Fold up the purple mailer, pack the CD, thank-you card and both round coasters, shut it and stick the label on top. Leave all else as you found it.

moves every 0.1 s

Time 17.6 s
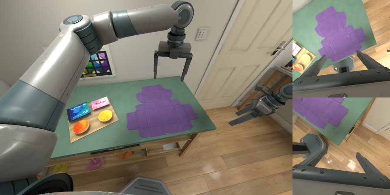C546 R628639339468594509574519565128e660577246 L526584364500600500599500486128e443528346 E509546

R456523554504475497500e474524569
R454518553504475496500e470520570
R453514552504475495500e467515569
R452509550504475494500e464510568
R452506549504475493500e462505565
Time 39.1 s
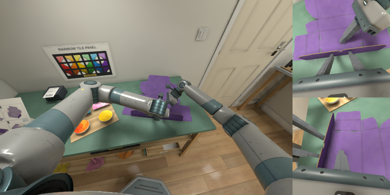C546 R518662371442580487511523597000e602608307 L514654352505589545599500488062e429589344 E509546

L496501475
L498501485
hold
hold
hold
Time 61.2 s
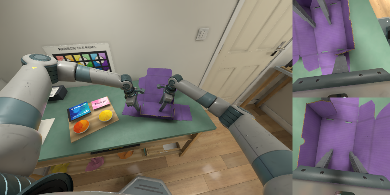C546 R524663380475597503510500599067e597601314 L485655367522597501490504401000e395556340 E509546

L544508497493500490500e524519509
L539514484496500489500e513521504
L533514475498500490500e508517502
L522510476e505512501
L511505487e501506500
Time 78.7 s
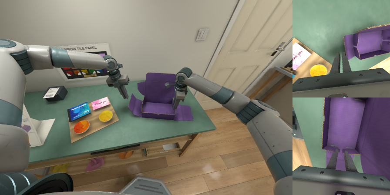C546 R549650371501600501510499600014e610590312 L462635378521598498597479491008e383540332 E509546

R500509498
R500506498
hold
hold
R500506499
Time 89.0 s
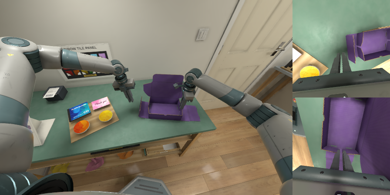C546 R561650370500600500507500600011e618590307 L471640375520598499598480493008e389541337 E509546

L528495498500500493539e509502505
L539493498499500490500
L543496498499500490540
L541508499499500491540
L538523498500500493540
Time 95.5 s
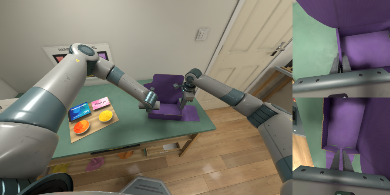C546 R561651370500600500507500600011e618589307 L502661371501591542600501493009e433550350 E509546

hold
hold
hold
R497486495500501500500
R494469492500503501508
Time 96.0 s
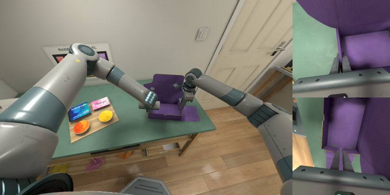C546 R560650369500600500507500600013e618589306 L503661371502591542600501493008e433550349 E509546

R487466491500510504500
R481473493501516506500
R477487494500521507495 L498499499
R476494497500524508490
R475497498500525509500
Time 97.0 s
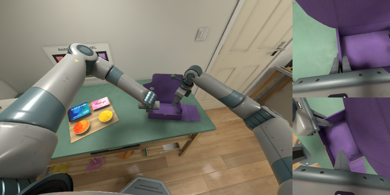C546 R544641367482598506558506581000e616593306 L503661371503591542600500493008e432550349 E509546

R470499505496524510500
R469500505496524510500
R469500505496524510500
R470500505496524510500
R469499505496524510500
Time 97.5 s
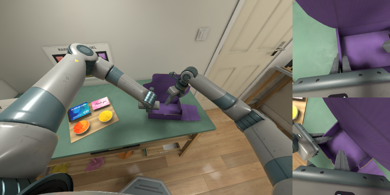C546 R531641369470595508581521554000e611599306 L502661371503591542600500493008e432550349 E509546

R469499506496524510500
R468500508495524510500
R466501509493523511500
R465501512492523511500 L499499500
R463501514491522511500
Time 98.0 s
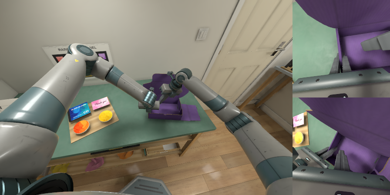C546 R518642373460591511590537524000e603605307 L502661371503591542600500493008e432550349 E509546

R462501515491522511500
R462501515491521511500
R465505512492518510500
R469511509494514508500
R481517505496509505500
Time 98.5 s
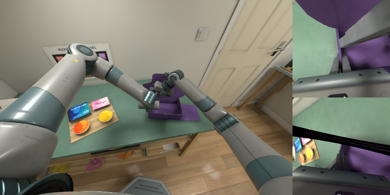C546 R506644378452587512587549498000e592610309 L502661371503591542600500493008e432550349 E509546

R491521503 L500499499
R499523500 L498500499
R502525499 L498498499501501500500
R503525499 L498498498501501500500
L498498498500500500510
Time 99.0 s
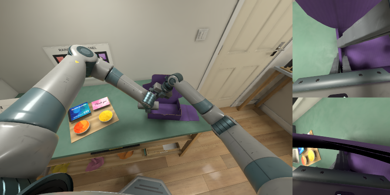C546 R503647380447584512584554494000e590613309 L501663372503591542600500493008e431552350 E509546

L498499498500500500505
L499501499
L499503501
hold
hold
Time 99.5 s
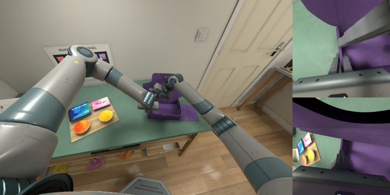C546 R503648380447584512584554494000e591614309 L501663372503591542600500493014e431552351 E509546

hold
hold
hold
L500500501
L500500502
hold
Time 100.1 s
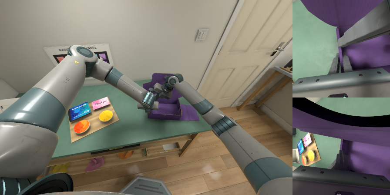C546 R503648380447584512584554494000e591614309 L501663373503591542600500493013e431552351 E509546

L499500502
hold
hold
R503501499 L502497501
R507484499e505486507 L504495501500500500512
R525476498 L504495500
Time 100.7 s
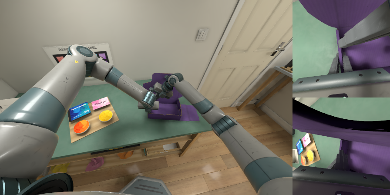C546 R505647379449585511585552493000e591613308 L502662372503591542600500493025e431552349 E509546

R544472495501500496500 L502493498499500500500
R559479489500500494500 L501482495495500500500
R563488485499499491510 L500469495490500501500
R564494484498499488508 L500459496486500501500e493464497
R564498484497499487504 L501456497484500501500e495464496
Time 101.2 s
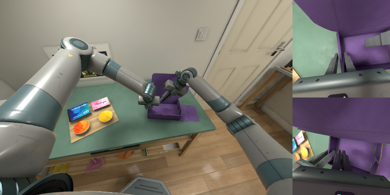C546 R527641375458590511590543493008e604607306 L502654371502595533600500493026e429545349 E509546

R564499483496499486500 L505460499483500501503e497470496
R564500483496499486506 L508468502483500501506
R564501485496499487500 L514478507482500501500
R565503489496499487513 L518487510483500501505
R565506491496499488500 L522495511484500501500
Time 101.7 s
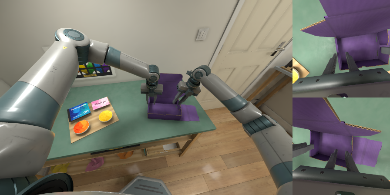C546 R552641370474596506596526493031e617600301 L506643374500600510600500493037e431537348 E509546

R565507493496499488513 L526502508487500501503
R565508493496499489500 L531509504491500500500
R564509493496499489514 L535516499e540522502
R556521494497500491500 L530526497
R546535495497500492519 L522535497
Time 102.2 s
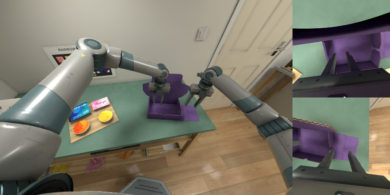C546 R575645368487599502599513493058e626596295 L517647375500600499600500493040e443545349 E509546

R533549496498500494500 L513541498
R523552497499500495512 L508543499
R513540497 L504536500
L502527499
L501519499
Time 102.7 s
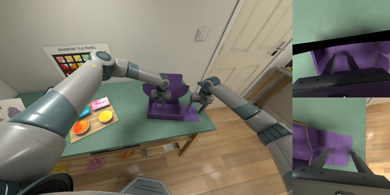C546 R584662367493600500599507493089e627601291 L521663375500600499600500493040e449556349 E509546

R500501499501500499500 L499515499e506511499
L499510499
hold
hold
hold
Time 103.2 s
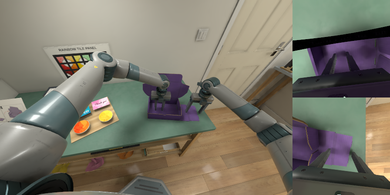C546 R585662368494600500600507493089e627602292 L522664375500600500600500493040e451558350 E509546

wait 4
R499499501e499497503
Re499497503
R499499501
hold
hold
R496504501
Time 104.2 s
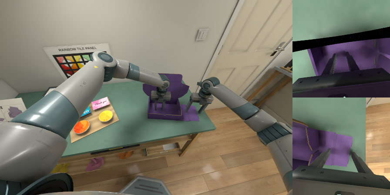C546 R585662368493600500600507493089e627601292 L522665375500600500600500493040e451558349 E509546

R494508501
R492509501
R492505501
R492501501
R491499501500500500500
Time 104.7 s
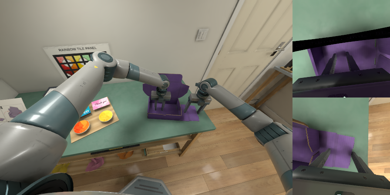C546 R583664369494600500600506493090e626602293 L522665375500600500600500493040e451558350 E509546

R492489500
R492478500 L499508499
R487469501
R482467501
R475470502
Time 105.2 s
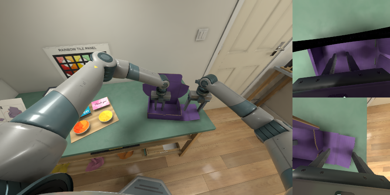C546 R581658369495600500600505492091e625599295 L521665375500600500600500493040e450558350 E509546

R471474502
R476483501
R486492501
R505500499
R522506498
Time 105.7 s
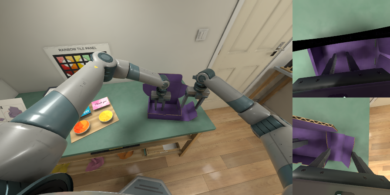C546 R575650369496600500600504492090e623598299 L522665376500600500600500493040e451558350 E509546

R530517497
R528527497
R518535498
R507536499
R497519501
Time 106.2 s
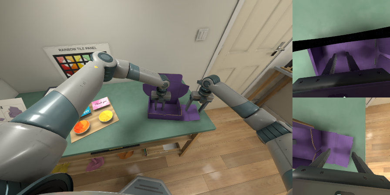C546 R584659368494600500600506493089e626601293 L522664375500600500600500493040e450558350 E509546

R491500501500500499488e496499505
R488482501
R487474501500500499460
R483474501500500499460
R477480502500500499474
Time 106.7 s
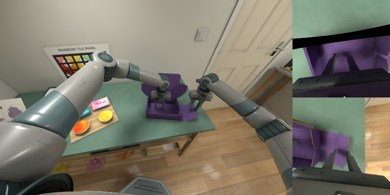C546 R581655369496600500600504492040e625598296 L521664376500600500600500493039e450558350 E509546

R479488501500499499500
R487494501
hold
R497498500500500500500
R498499500
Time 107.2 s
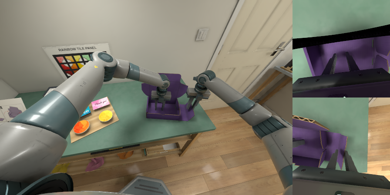C546 R577652369497600500600503493026e623598298 L522664376500600500600500493039e451558349 E509546

hold
hold
R496500500500500499500
R493500499500501498487
R491500499
R490500499500501498500
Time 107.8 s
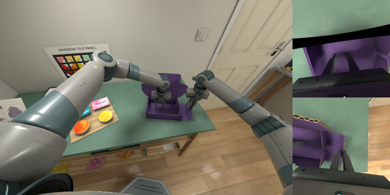C546 R576652369498600500600502492013e622598299 L522664376500600500600500493039e450558349 E509546

hold
hold
hold
R499500500500500499487
hold
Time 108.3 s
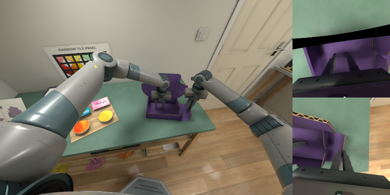C546 R574652369499600500600501491011e622598299 L522664375500600500600500493039e451558349 E509546

R498500500
hold
R496497500
R492485500500500498500e496489510
R485471501499500495500e494474519
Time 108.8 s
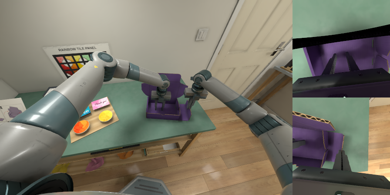C546 R574652369501600500600499492002e621597300 L522664375500600500600500493039e450558349 E509546

R475462502499500492500e488460529
R466460503499500491500e481453535
R458465503499500491500e474452537
R456473504499500493500e471456534
R468484503e480466523
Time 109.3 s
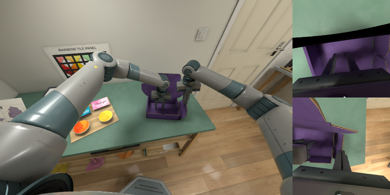C546 R563638370515599499598484492002e614580313 L522664376500600500600500493039e451558350 E509546

R485493501500500500510e494477510
R499499500500500502500e505488500
R508500499500500504522
R520496498501500508500
R532493497501500513500
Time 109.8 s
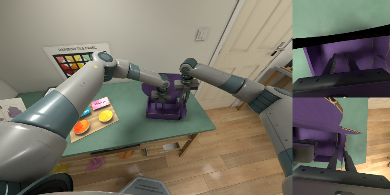C546 R561636370515599499599485492024e615574314 L522664375500600500600500493039e451557349 E509546

R542493496502501517500
R548495495502501520485
R550498495502500522500
R549501495502500522500
R536501497502500516500
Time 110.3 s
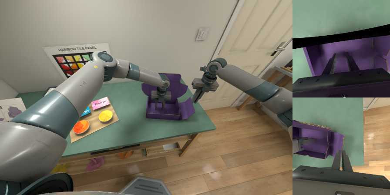C546 R579634368487599501599513492008e634577297 L522664375500600500600500493039e450557349 E509546

hold
hold
L497508499500500500500
hold
hold
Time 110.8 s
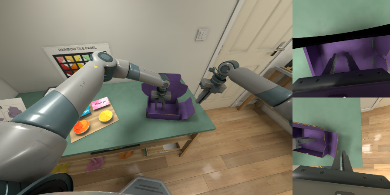C546 R585635368479598502597521492008e638578292 L522664375500600500600500493039e451557349 E509546

hold
hold
R499500500
L497508498
hold
R499500499
R499500499
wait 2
R498508500500500508500
R497517500501500516500
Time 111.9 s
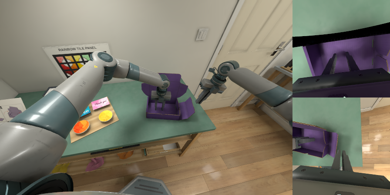C546 R585635368479598502597521492008e638578291 L522664375500600500600500493039e450557349 E509546

R497524500501500522500e508522479
R497526500502500524500e507524479
R496526501503500525500
R494527501503500524500
R489531502502501520500
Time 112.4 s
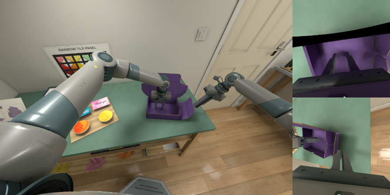C546 R583646368449586503585551493008e641588284 L522664375500600500600500493039e450557349 E509546

R482533502502501514500
R475522502501501510500
R471506502501500509507
R469491503501500510500
R468485502501500511517
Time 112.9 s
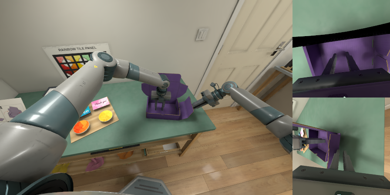C546 R576653369436577505576564493015e638596282 L522664375500600500600500493039e450557349 E509546

R465486502501500512500
R462489503501500511520
R460493503501500506500
R461495503501501499500e491501511
R466497502502502490500
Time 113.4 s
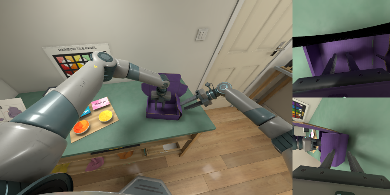C546 R561649370427568506568573494052e634600284 L522664375500600500600500493039e450557349 E509546

R472500500503504484494
R481502499505505480500
R487504498506506478497
R491506497507506477500
R494508497507506477500
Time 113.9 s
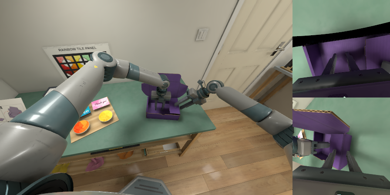C546 R554649370447583515583555493044e635594288 L522664376500600500600500493039e450558349 E509546

R496509497508505477500
R497510497509505477495
R498512497510504476500
R499514498510504476500
R499517498510503477500
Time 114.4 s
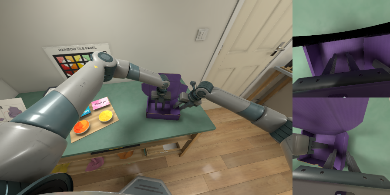C546 R553652369472592528595531492039e632592293 L522664376500600500600500493039e451558349 E509546

R498519498509502478497e479506518
R499522498509502479500e479509516
R499524498509501481500
R501519498507501487500
R504511499504500492488
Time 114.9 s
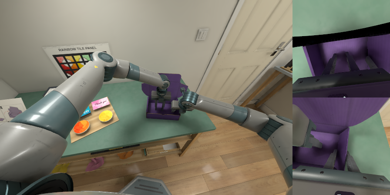C546 R552661368500591541600503492036e625596298 L522664375500600500600500493039e451558349 E509546

R506504499
R505501499500500499490
R506500499500500500490
R505498499500500501490
R504496499500500500490
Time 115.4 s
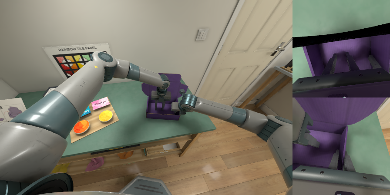C546 R554662368503591542600500492018e625596297 L522664375500600500600500493039e451558349 E509546

R502495500500501500491
R501495500500501500492
R500495500500500500493
R500496500500500500494
R499496500500500500495
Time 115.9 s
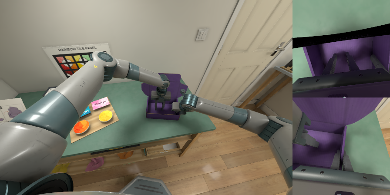C546 R555662368503591542600500492010e626596296 L522664375500600500600500493039e450557349 E509546

R499496500500500500495
R499496500500500500495
hold
hold
hold
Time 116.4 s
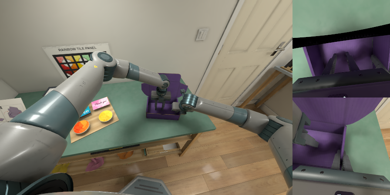C546 R555662368504591542600500492008e625596297 L522664375501600500600499493039e450557349 E509546

hold
hold
hold
L493489499
L489471501
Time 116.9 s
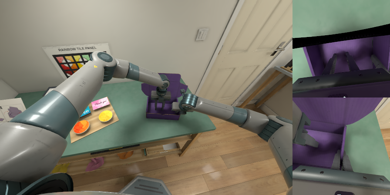C546 R555662368504591542600500492008e625596297 L522664375501600500600499493039e450557349 E509546

L490456501501500496500
R499500497 L494448500502500491489e466468501
L501452497502500485500
L507459497503500481480
L522470498503500479500
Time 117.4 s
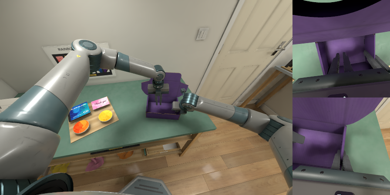C546 R555661367503591542600500492008e626596296 L520648375510599502599490493015e437546349 E509546

R499500500 L538480499502499478496
L551488499502499478500e497518501
R500500500 L558493500502499479495e508523502
L562496501501499481500e519523502
L561501502500500484500
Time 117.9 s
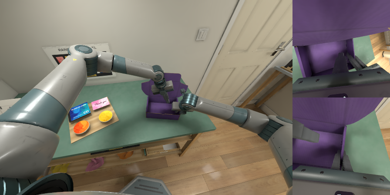C546 R555662368503591542600500492008e625596296 L539643375540591506592460493000e435552349 E509546

L555506501499500488500
R499498500 L545512501500500492500
L528517500500500495500
R499499499500499500500 L512522499
R501500499 L501523499
